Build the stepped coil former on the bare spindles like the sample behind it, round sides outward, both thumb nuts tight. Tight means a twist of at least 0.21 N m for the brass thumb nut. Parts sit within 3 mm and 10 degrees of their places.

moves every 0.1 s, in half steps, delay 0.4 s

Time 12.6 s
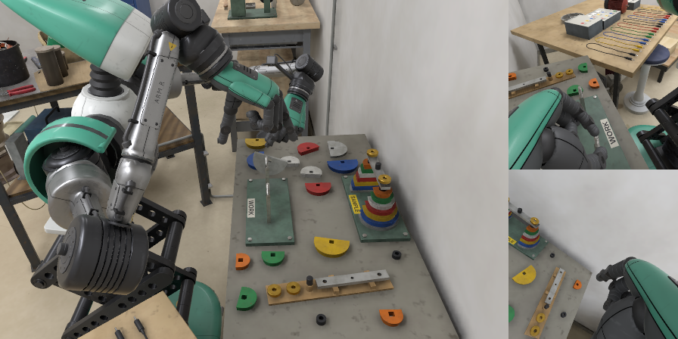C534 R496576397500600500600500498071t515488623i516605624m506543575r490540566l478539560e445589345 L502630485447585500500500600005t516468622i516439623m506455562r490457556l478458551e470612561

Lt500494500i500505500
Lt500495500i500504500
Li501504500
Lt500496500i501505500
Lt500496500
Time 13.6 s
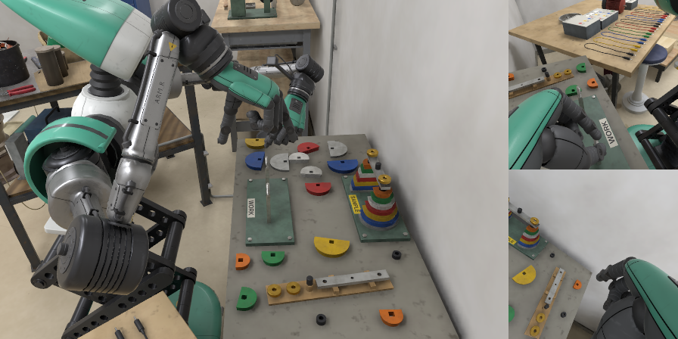C534 R496576397500600500600500498071t515488623i516605624m506543575r490540566l478539560e445589345 L502630485447585500501500600000t515462624i516444626m506457574r490460566l479461559e470612561

R488584489506450499500t500512500i500487500 L544520538500486500500t500517500i499482500
R488588489508432501500t500512500i500487500 L553526549500474500500
R491582491506422501500t500511500i500489500 L561530558500460500500
R493578493506418501500t500504500i500495500 L566532566500452500500
R493578493506418503500t500504500i500497500 L566532566500448500500
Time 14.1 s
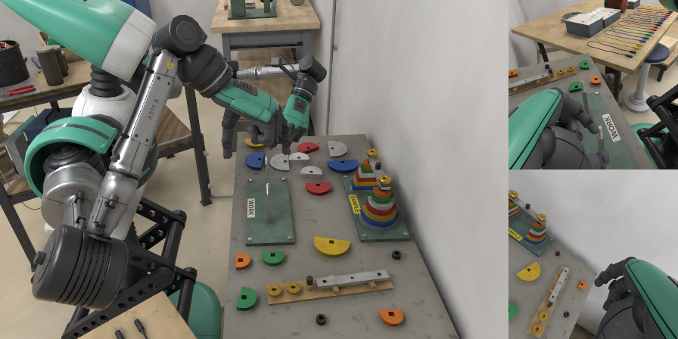C534 R495585396500600500600500508055t515498624i515594625m506543575r490540566l478539560e435592340 L506632488447585499498500600017t515476624i515431626m506457574r490460566l479461559e469612561

R493578491506418503500t500503500 L568532565500444500500
R492580489505418503500 L567532563500444500500
R490580489503418506500t500503500i500495500m500500499l501500499 L565530564502444500500e474498528
R489580491503416506500t500513498i501485498m500500497r500500498l501500497 L565530564502444500500e475496526
R487578492501416506500t500503500i500497500m500500499r500500499l500500499 L565530564500444498500e477500521
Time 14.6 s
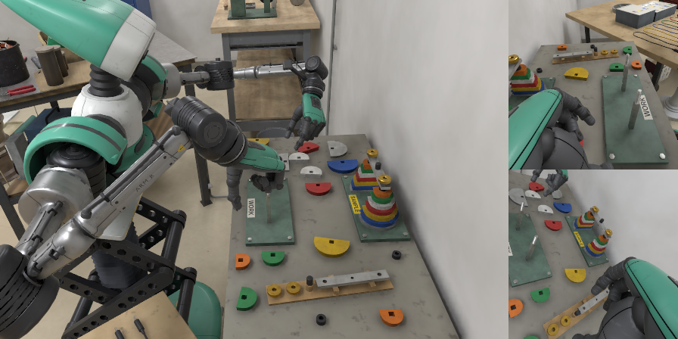C534 R492606394496600504572501569036t515511625i515580625m506543575r490540566l478539560e414595335 L521640503450585481464500593034t515487624i515419626m506457574r490460566l479461559e464614567

R487578492501416506500t500498500i500505500m500500501r500500501 L565530564500446498500e480502515
R489578493499418506500r500500501l500500501 L565528564500446500500
R489580495497418505500e563534519 L563532562500446500500
R492580497497416505500e564532523 L558532557500448500500
R494578499497416505500e562532528 L551528549500452500500
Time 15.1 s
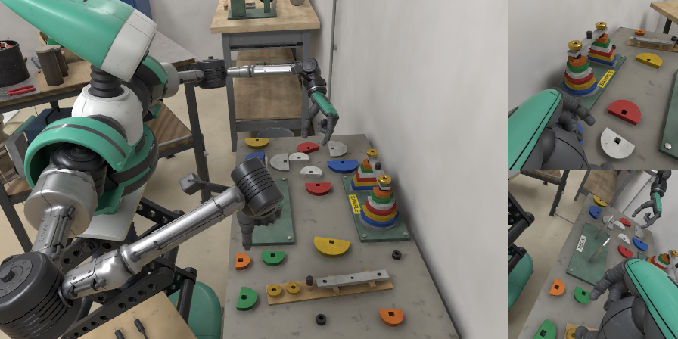C534 R489627391488599501506500600021t515521624i516570624m506543573r490540565l479539558e423600336 L539648519466585459423500564034t515487624i515419626m506457574r490460566l479461559e457614574

R494572501495422505500 L542524541500460500500
R494566501494430503500 L532520530500470500500
R496554499496442503500e533514520 L523516519500480500500
R498540498496456501500e524498513 L514510512502486500500
R498520498498476500500e513492506 L507506505
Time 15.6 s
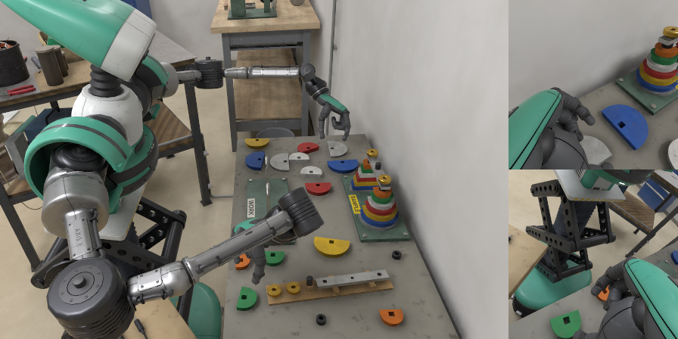C534 R487648389487599489436499577032t515514624i515579625m506543575r490540566l479539559e439609342 L555656534488585448403500523034t515487624i515419626m506457574r490460566l479461559e455615576

hold
R500500500 L500500498500500498500
L498498500
hold
L498500500
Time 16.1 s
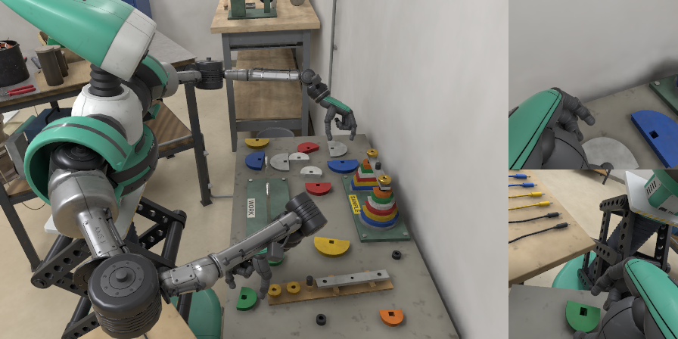C534 R486660389491598481408500540032t515514624i515579625m506543575r490540566l479539559e447612347 L561660540497585447400499505034t515487624i515419626m506457574r490460566l479461559e455616575

L494512501500498500500
L490524503500496502500
L493530505
L496530503500498500500t500496500i500503500
L498524500t500494500i500505500
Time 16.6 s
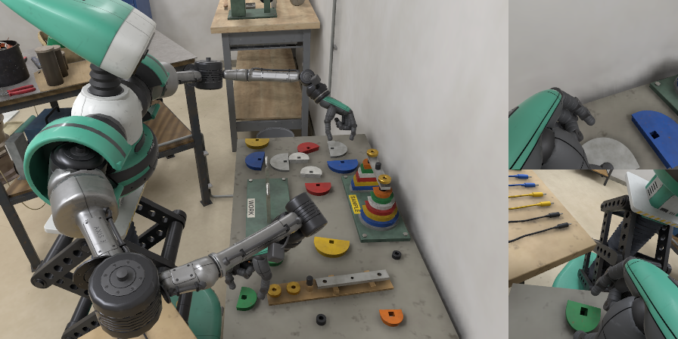C534 R486660389491598481408500540032t515514624i515579625m506543575r490540566l479539559e447612347 L561660540498585447400500505034t515487624i515419626m506457574r490460566l479461559e454616575

L498518500
Lt500496500i501506500
Lt500496500i501506500
Li500506500
Lt499500500i500502500
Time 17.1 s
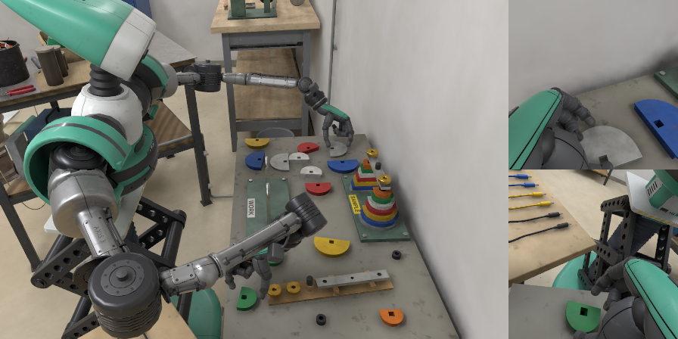C534 R486660389491598481408500540032t515514624i515579625m506543575r490540566l479539559e447612347 L560667540498585447400500503030t515484624i515421626m506457574r490460566l479461559e453618576

Lt500494499i500507499m500500499r500500499l500500499
Lt500488498i501512497m500500497r500500497l501500497
Lt500485497i501515496
Lm500500497r500500497
L500498500m500500497r500500497l501499497
L500490500m500500497
L500480498m500500497r500500497
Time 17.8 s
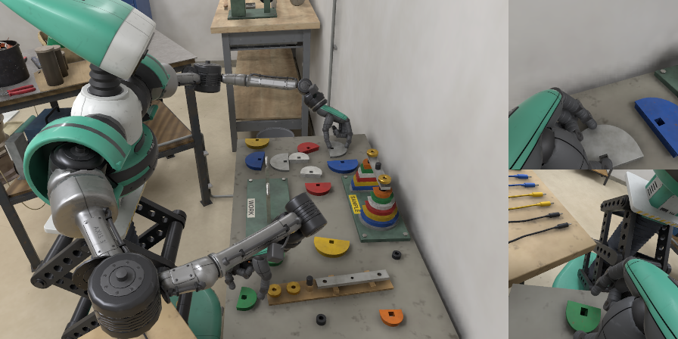C534 R486660389491598481408500540032t515514624i515579625m506543575r490540566l479539559e447612347 L560668540499585447400500503026t516482625i515426626m506457573r490460565l479461558e453618576

L500470500m500500497r500499497l500500498
R498498500 L498470500
L498474500m500500497r500499497l500500498
L500484500
hold
